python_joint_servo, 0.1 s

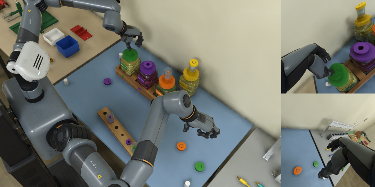R joints 131 113 -121 129 71 -85 82, 497 -421 252, -1 0 -100, 71 -70 -1, 85, tips 17 -4 124, 28 97 125, 6 98 124, -13 40 66. L joints 113 75 -102 102 -93 58 -126, 587 143 205, 1 -1 -100, -100 0 -1, 30, tips 16 -24 123, 26 -71 125, 6 -70 125, -13 -40 66. Torso joints 550. Base. Camera -1 -706 1207, 35 47 -81, 81 -58 1
right.servo_j([2.288, 1.968, -2.108, 2.246, 1.247, -1.483, 1.426])
right.gripper.move(0.085)
right.move_thumb(0.017, -0.004, 0.124)
right.move_index(0.028, 0.097, 0.125)
right.move_middle(0.006, 0.098, 0.124)
right.move_ring(-0.013, 0.040, 0.066)
left.servo_j([1.979, 1.302, -1.777, 1.772, -1.622, 1.008, -2.204])
left.gripper.move(0.030)
left.move_thumb(0.016, -0.024, 0.123)
left.move_index(0.026, -0.071, 0.125)
left.move_middle(0.006, -0.070, 0.125)
left.move_ring(-0.013, -0.040, 0.066)
torso.move(0.550)
base.move(0.000, 0.000, 0.000)

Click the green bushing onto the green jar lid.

right.servo_j([2.284, 1.946, -2.112, 2.231, 1.252, -1.475, 1.430])
left.servo_j([1.945, 1.285, -1.793, 1.771, -1.654, 0.975, -2.180])
left.gripper.move(0.031)
left.move_thumb(0.017, -0.023, 0.124)
torso.move(0.549)
